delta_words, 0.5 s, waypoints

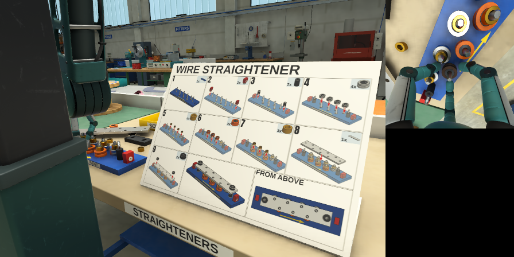R -364 255 776, 0 100 0, -61 0 -79, 43, tips 0 -30 152, 26 15 153, -26 15 153. Base. Camera 295, -1 28 96, 100 5 0

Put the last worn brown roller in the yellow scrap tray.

R down 4 tipaway 0t500500500i500500500m499500500 B500500500
